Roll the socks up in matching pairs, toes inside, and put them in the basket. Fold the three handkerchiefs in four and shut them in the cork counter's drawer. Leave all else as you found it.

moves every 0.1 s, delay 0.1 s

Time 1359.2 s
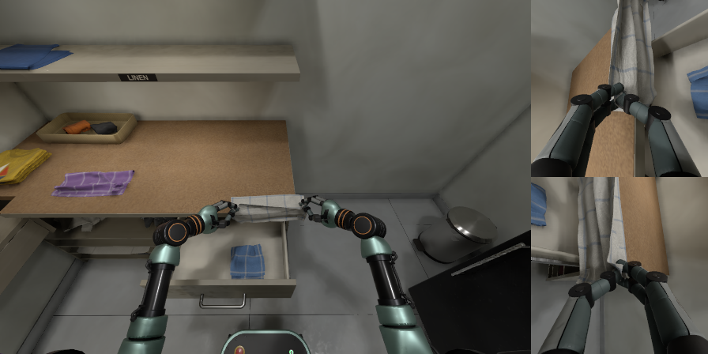C548 R535655356443550565500421561000t500498645i512503648m488501646e570634239 L470655351558550565500579439000t500503645i512498647m488498647e435635235 E500548

R500508493 L500508492502500500500
R500507495502500500500 L500507494
R500506496 L500506496501500500500
R500505496 L500505497
R500505497 L500505496
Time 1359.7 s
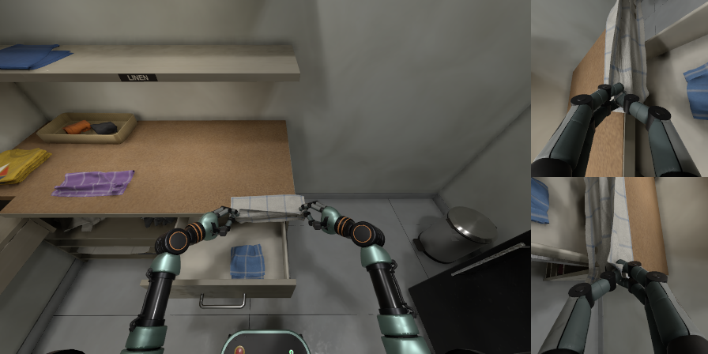C548 R535659354443548567501419558000t500498645i512503648m488501646e570634235 L470660349558548566500581441000t500503645i512498647m488498647e435634231 E500548

R500505497 L500505496501500500500
R500505497501500500500 L500505496
R500505497 L500505497
R500506497 L501506496
R500506496 L501506496501500500500
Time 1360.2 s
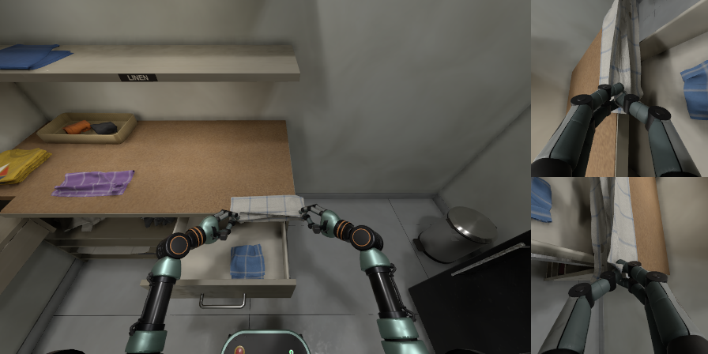C548 R535663353443547567501418558000t500498645i512503648m488501646e570634234 L470663347558547567500581442000t500503645i512498647m488498647e435634229 E500548

R501505496501500499500 L500505496
hold
R500500499 L500500499
hold
hold
hold
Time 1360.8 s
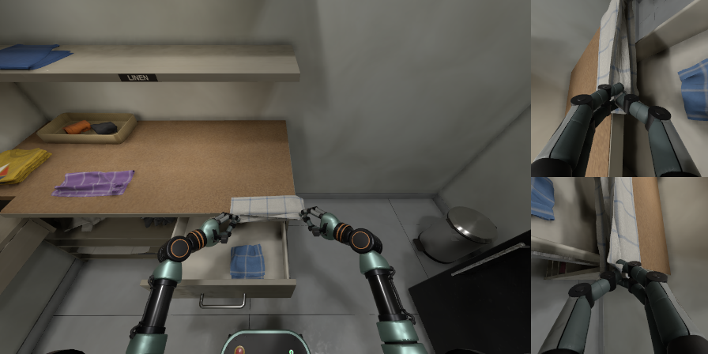C548 R535665352443547567500418557000t500498645i512503648m488501646e570634233 L470665346558547567500582443000t500503645i512498647m488498647e436634228 E500548

R500494502499500500500 L499495502499500500500
R499490505 L499490505
R499488507499500500500 L499488508499500501500
R499489507498500500500 L499489508498500501500
R500488507 L499489507498500500500
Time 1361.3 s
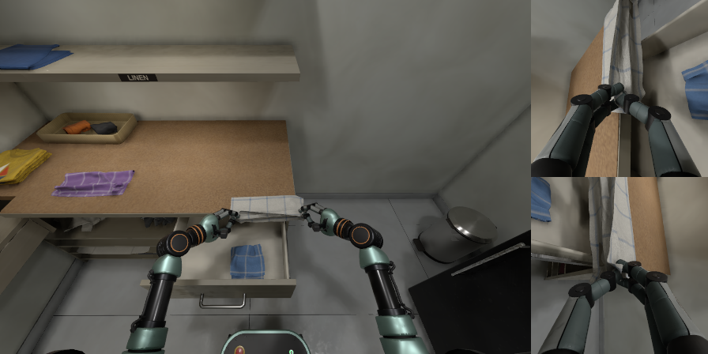C548 R535661354443548567500419559000t500498645i512503648m488501646e570634235 L470661349557548566499581441000t500503645i512498647m488498647e436634230 E500548

R499488507498500500500 L499488507498500500500
R499488507 L499488507
R499488507498500500500 L499488508498500500500
R499488508498500500500 L499488509497500500500
R499487510497500500500 L499487511497500500500
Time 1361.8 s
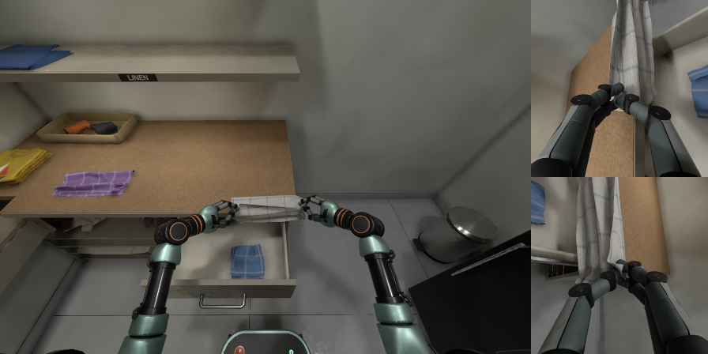C548 R535656358443551565500421562000t500498645i512503648m488501646e570634240 L470656353557551564500578438000t500503645i512498647m488498647e435635236 E500548

R499487511496500500500 L499487512497500500500
R499487511496500500500 L499487513496500500500
R499487510496500500500 L498487512496500500500
R499487511497500500500 L498487512497500500500
R499487510497500500500 L499487512497500500500
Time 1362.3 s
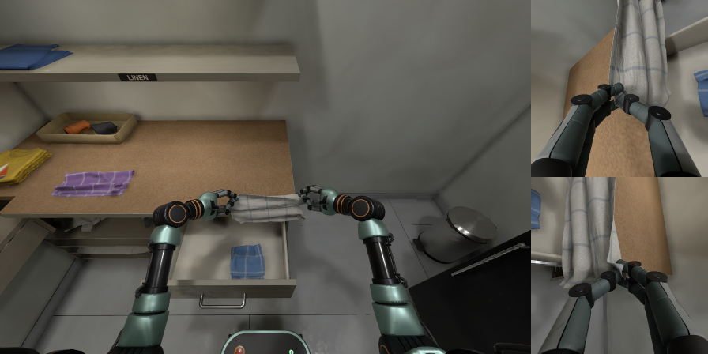C548 R534649364443555561500426567000t500498645i512503648m488501646e569633249 L469650360557555561500574433000t500503645i512498647m488498647e434634246 E500548

R499487510496500500500 L499487512496500500500
R499487511496500500500 L499487512496500500500
R499487511496500500500 L499487512496500500500
R499488511497500500500 L499488512497500500500
R499491510497500500500 L499491511497500500500
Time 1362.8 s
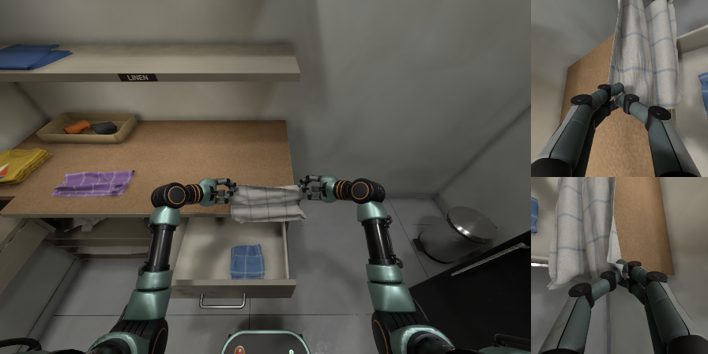C548 R534643370443559557500431572000t500498645i512503648m488501646e568631259 L469643367558559556500569428000t500503645i512498647m488498647e434633256 E500548

R499492510497500500500 L499492511497500500500
R499491511497500500500 L499492512497500500500
R499492510497500500500 L499493512497500500500
R499492510496500500500 L499492512497500500500
R499492510496500500500 L499492512496500500500
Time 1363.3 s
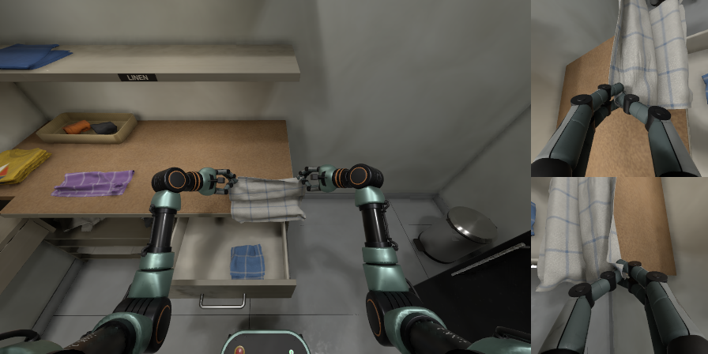C548 R533640376443562554500435576000t500498645i512503648m488501646e567628268 L468640373558562553500565424000t500503645i512498647m488498647e434630266 E500548

R499492511497500500500 L499492512496500500500
R499492511497500500500 L499492512497500500500
R499493510497500500500 L499493512497500500500
R499497510497500500500 L499496511
R500501509498500500500 L499501510498500500500
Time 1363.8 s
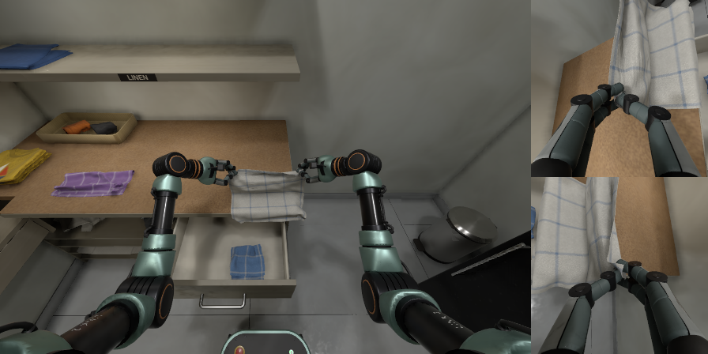C548 R533637382443566549500440580000t500498645i512503648m488501646e565624278 L468637380558565549500560420000t500502645i512498647m488498647e434625277 E500548

R500504508498500500500 L500504509498500500500
R500504508 L500504508
R499504509499500500500 L499504508499499501500
R499504508498500500500 L499505509498499500500
R500504508 L500504510498500500500
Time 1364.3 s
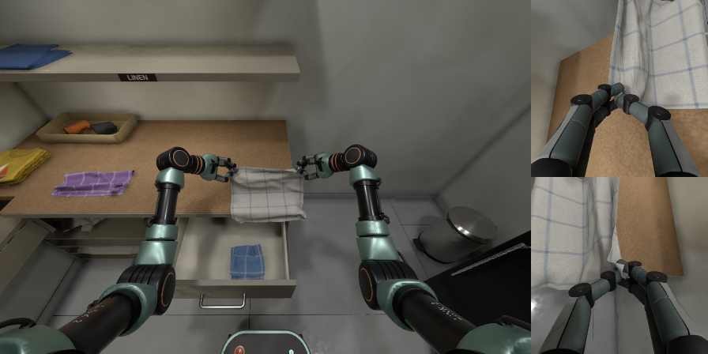C548 R532639387443567547500442582000t500498645i512503648m488501646e565621281 L468639385557567547500558418000t500502645i512498647m488498647e434623280 E500548

R500504507499500500500 L499504508
R500504501 L499503500
R500503494501501500500 L500503493501500500500
R501503489 L500503489502500500500
R501503489502500500500 L501503489
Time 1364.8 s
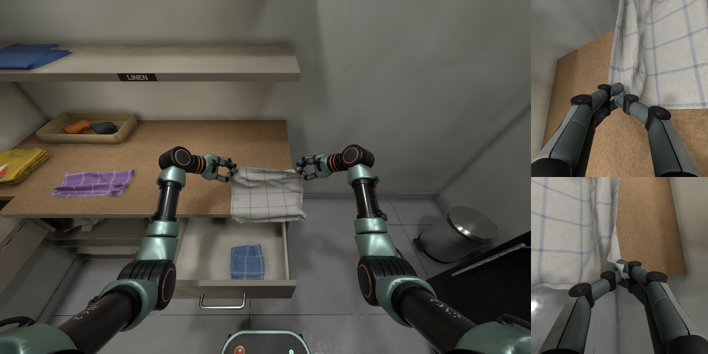C548 R532642387443567547501443582000t500498645i512503648m488501646e564620283 L468642386558567546500557418000t500502645i512498647m488498647e435621282 E500548

R501503490502500500500 L500504489502500500500
R501504491502500500500 L501504490
R501504491502500500500 L500504490502500500500
R500504490502500500500 L501504489502500500500
R500505489503500500500 L501505488503500500500
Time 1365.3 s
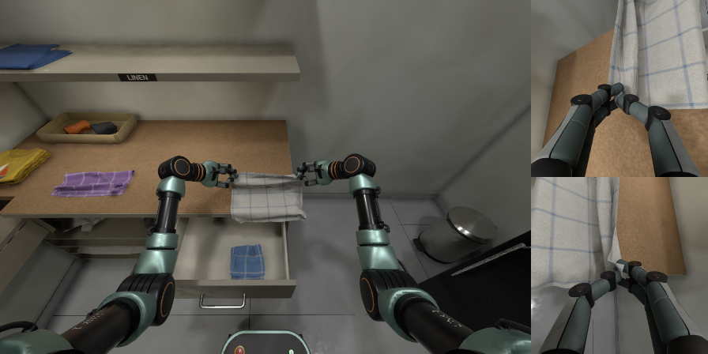C548 R533644382443565550500440580000t500498645i512503648m488501646e565625276 L468644380557566549500560420000t500502645i512498647m488498648e434626274 E500548

R501507488503500500500 L501507486503500500500
R501508487504500500500 L501508486504500500500
R501508487504500500500 L501508486504500500500
R501508487504499500500 L501508486504500500500
R501507487504500500500 L501508486504500500500
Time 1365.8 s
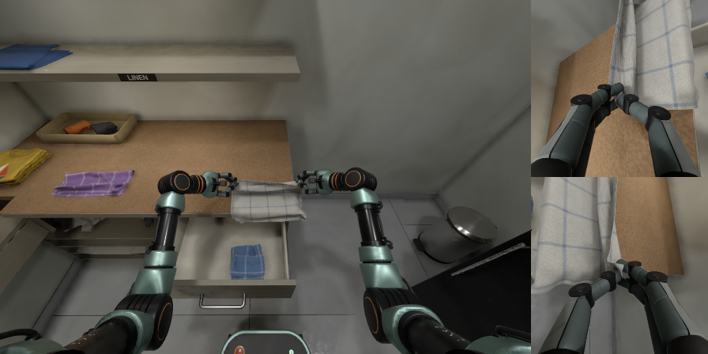C548 R533648377443562554500435576000t500498645i512503648m488501646e566629267 L468649374557562553500565424000t500502645i512498647m488498648e435630265 E500548

R501508487503500500500 L501508485504500500500
R501508487504500500500 L501508485504500500500
R501509487504500500500 L501508485504500500500
R502508487504500500500 L501508486504500500500
R502507488504500500500 L500507487504500500500
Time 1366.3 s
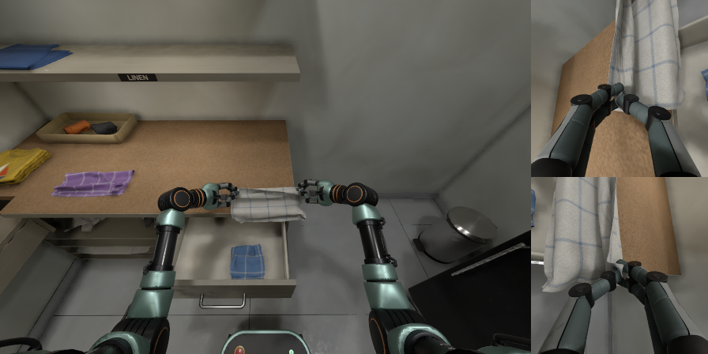C548 R534653370443558558500430571000t500498645i512503648m488501646e567632258 L469653367557558558500570429000t500502645i512498647m488498647e435633255 E500548

R501506489504500500500 L500506488503500500500
R501506489503500500500 L501506488503500500500
R501506490503500500500 L501505488503500500500
R501506490503500500500 L501506488504500500500
R501505490504500500500 L500506489504500500500
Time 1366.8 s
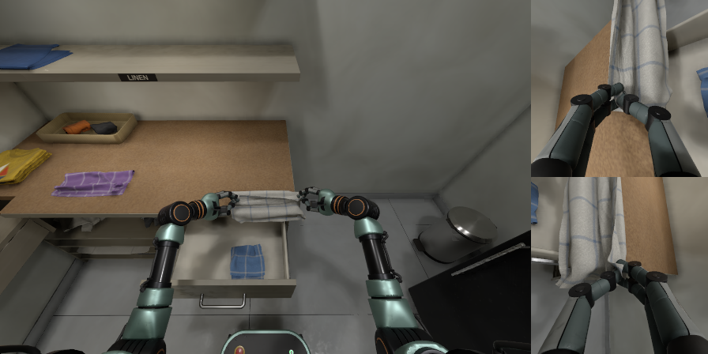C548 R534657366443555561500426567000t500498645i512503648m488501646e568633252 L469656362557555561500574433000t500502645i512498647m488498647e435634248 E500548

R500502493 L500503493
R500500497
hold
hold
L500499499
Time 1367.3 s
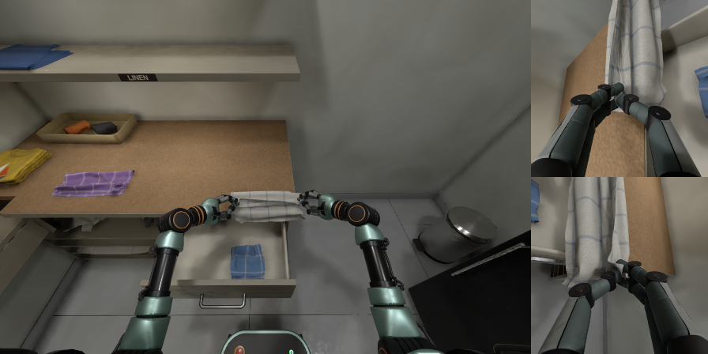C548 R535658364443554562500424565000t500498645i512503648m488501646e568633248 L469658360557554562500576435000t500502645i512498647m488498647e435634244 E500548

R500500497 L500500497
R500503493502500500500 L501503492502500500500
R501505490503500500500 L501505489503500500500
R501505489504500500500 L501505488504500500500
R501505490504500500500 L501505489504500500500
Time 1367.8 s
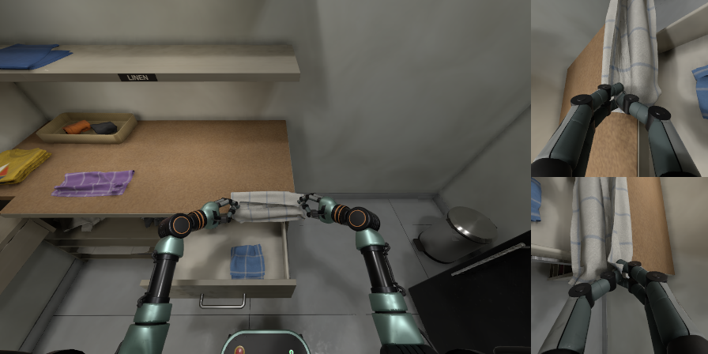C548 R535660361443551564500422563000t500498645i512503648m488501646e569634244 L470660356557551564500578437000t500502645i512498647m488498648e435635239 E500548

R501504492 L501504491
R501504493502500500500 L500504492502500500500
R500503494 L500503492
R500503493501500500500 L500503492501500500500
R501502493502500500500 L501502492501501500500
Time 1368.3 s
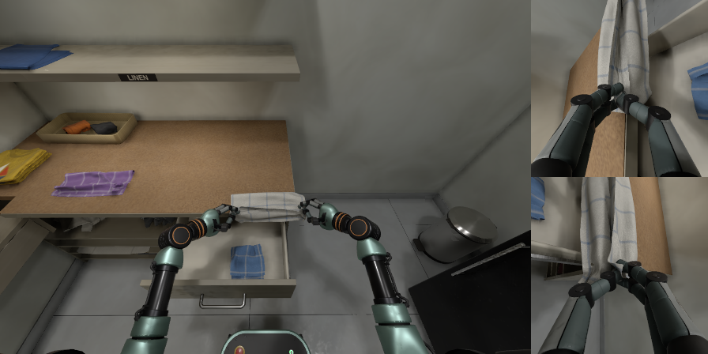C548 R535662357443549566500420560000t500498645i512503648m488501646e569634239 L470662352557549566500580440000t500502644i512498647m488498648e436635234 E500548

R501503493 L501503492502500500500
R501503493 L500503492502500500500
R500503493502500500500 L500502493
R500502493 L500502493501500500500
R500502494 L500502494502500500500
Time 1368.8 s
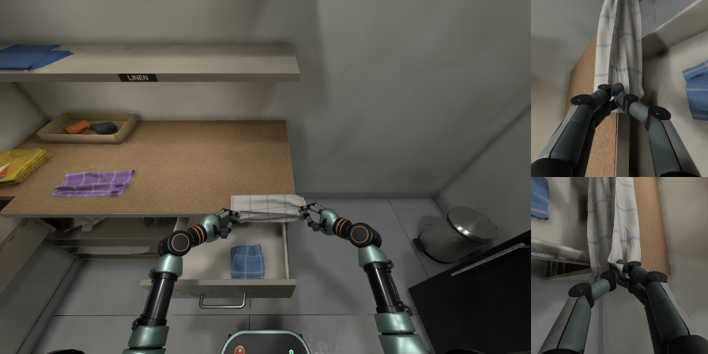C548 R535664354443547567500418558000t500498645i512503648m488501646e569634236 L470664349558548566500581442000t500502645i512498647m488497648e436634230 E500548

R501501496501500500500 L500501496
hold
R500499500
hold
hold
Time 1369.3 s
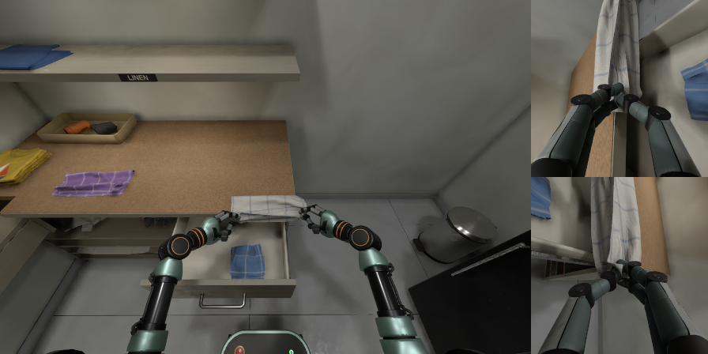C548 R535664354443547567500418557000t500498645i512503648m488501646e570634235 L470664348558547567500582443000t500502645i512498647m488498648e436634229 E500548

hold
hold
hold
hold
hold
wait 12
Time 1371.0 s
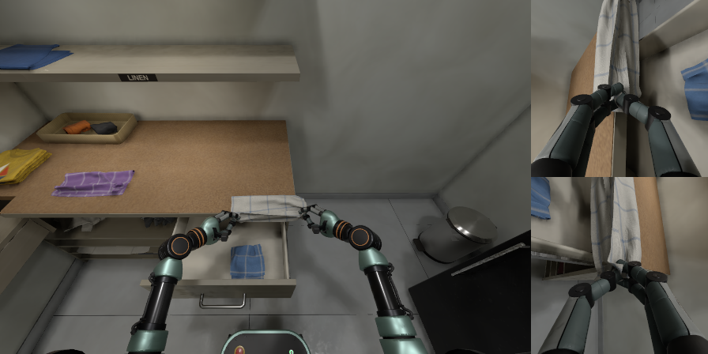C548 R535664354443547567500418557000t500498645i512503648m488501646e570634235 L470664348558547567500582443000t500502645i512498647m488498648e436634229 E500548

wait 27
Rt500520487i500481489m500485492 Lt500480488i500518490m500519489
Rt500504495i500496495m500499497 Lt500496495i500502496m500503495
Rt500486500i500516499m500512500 L500500499t500515500i500488499m500484499
Rt500479501i500519499m500519501 Lt500522501i500482499m500481499
Rt500477502i500519499m500525501 Lt500528503i500476501m500476500
Rt500482501i500516500m500519501 Lt500517501m500485500
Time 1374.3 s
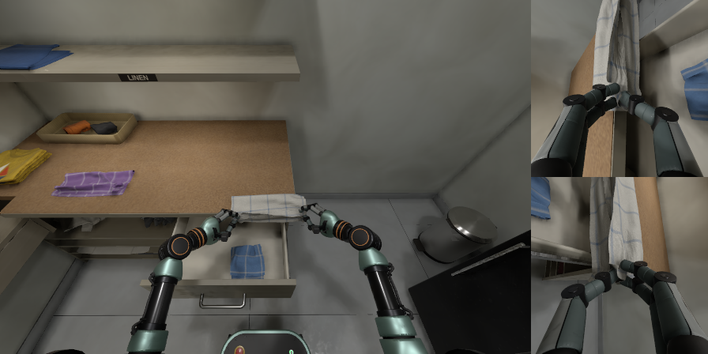C548 R535664354443547567500418557007t500488644i512513646m488510646e570634235 L470665348558547567500582443008t500513644i512489646m488487646e436634229 E500548

R500499498t500491500i500509500m500510500 Lt500507500i500490500m500492500
Rt500497500 Li500497500m500498500
R500499499
L499499498
R500500499
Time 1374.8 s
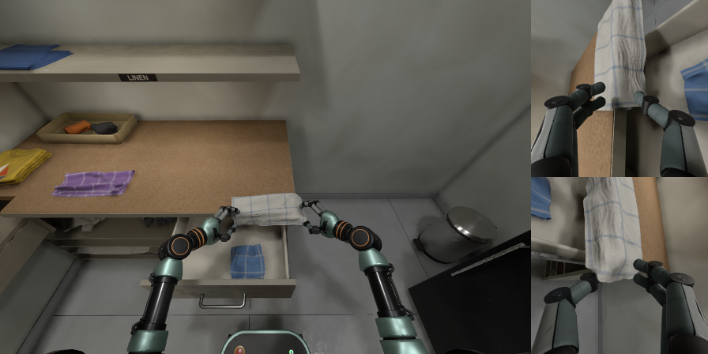C548 R536664353443547567500418557039t500471645i512527646m488527646e570634235 L470665348558547567500582443039t500529645i512472646m488473646e436634229 E500548

hold
hold
R501499499 L500500499
hold
L499500498
